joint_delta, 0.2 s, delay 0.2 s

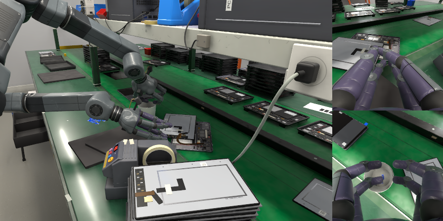R joints 131 -18 145 90 -94 -30 28, 774 -416 838, 64 -10 -76, -15 -99 0, 24, tips 22 -22 156, 22 21 156, -22 21 156, -22 -21 156. L joints 62 -15 -80 61 -121 26 -92, 515 -538 805, 25 -88 -41, -96 -27 0, 0, tips 22 -20 173, 22 -34 189, -22 -12 187, -22 11 187. Torso joints 461. Camera -264 -739 1239, 89 22 -39, 24 -97 1

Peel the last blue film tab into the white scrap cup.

R515502457561493533573515t500490501i500510500m500510500r500490500 L531637524650535573516500t500477480i500511499m500501500r500499500 T499
